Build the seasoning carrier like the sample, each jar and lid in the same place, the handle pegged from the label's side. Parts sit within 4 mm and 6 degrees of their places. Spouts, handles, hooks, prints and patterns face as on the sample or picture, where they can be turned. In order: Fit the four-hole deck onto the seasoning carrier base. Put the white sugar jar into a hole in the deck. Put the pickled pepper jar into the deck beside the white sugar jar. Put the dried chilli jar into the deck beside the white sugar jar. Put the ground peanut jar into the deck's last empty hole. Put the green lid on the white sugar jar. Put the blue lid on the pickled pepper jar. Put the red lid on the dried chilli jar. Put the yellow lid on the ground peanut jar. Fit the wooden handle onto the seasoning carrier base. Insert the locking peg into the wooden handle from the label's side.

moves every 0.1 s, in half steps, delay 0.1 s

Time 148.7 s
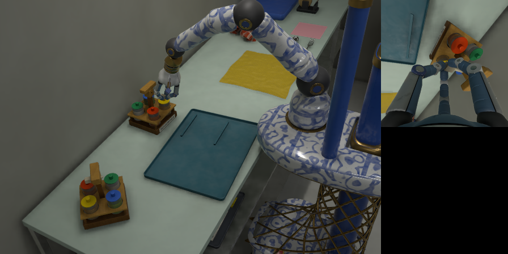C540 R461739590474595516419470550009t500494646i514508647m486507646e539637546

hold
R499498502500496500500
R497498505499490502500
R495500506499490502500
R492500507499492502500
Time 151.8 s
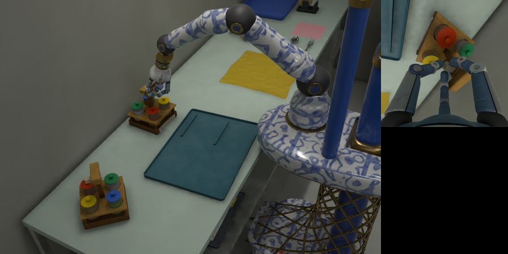C540 R451739596472595514416469544020t500489647i518511647m482510647e533643553

R524498483t500484500i505503500m495503500
R522488477501500498500t500481500i510506500m490506500
R513480473t500482500i514508500m486508500
R509466462t500487500i512507500m488507500
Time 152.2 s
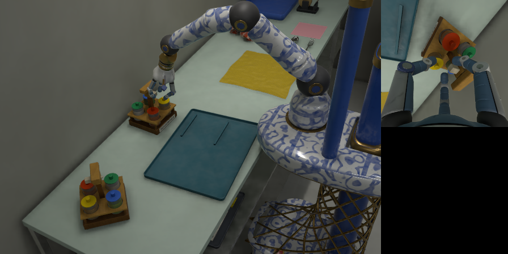C540 R455737591473595514416469544047t500468647i527515647m473515647e536639549

R510452452499500497500
R509446444
R508450446
R508460457500500500500e524480469
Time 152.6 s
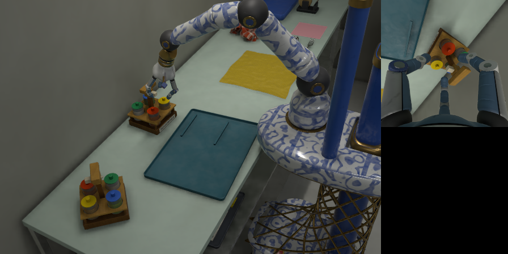C540 R457726580473595514415470544063t500461647i534520647m466520647e543634543

R507472468
R504482478499500502500
R503490488
R503494495500500500500
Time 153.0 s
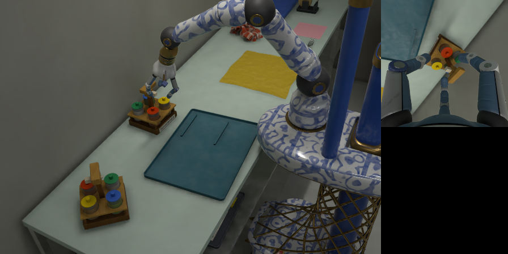C540 R458721575472595514416469544063t500461647i534520647m466520647e546631540

hold
hold
hold
hold
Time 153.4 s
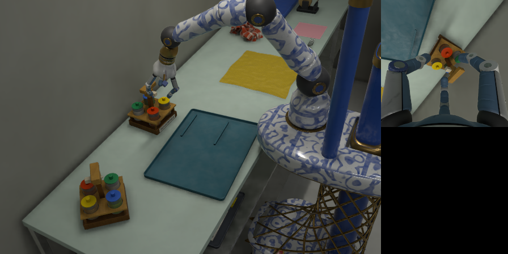C540 R458721575473595514416469544063t500461647i534520647m466520647e546631539

hold
hold
hold
hold
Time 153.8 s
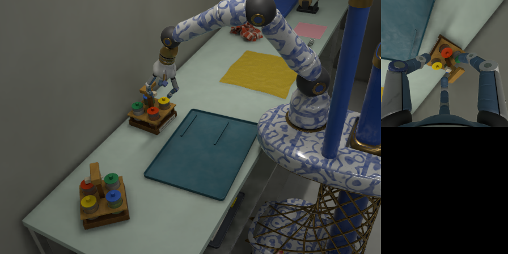C540 R458721575473595514416469544063t500461647i534520647m466520647e546631540

hold
hold
hold
hold
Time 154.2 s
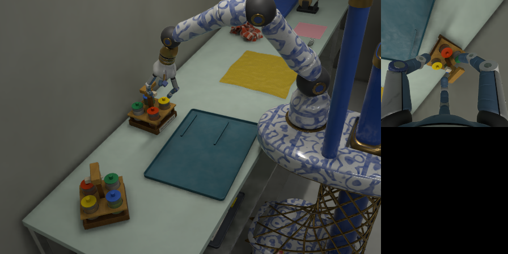C540 R458721575473595514416469544063t500461647i534520647m466520647e546631540

done
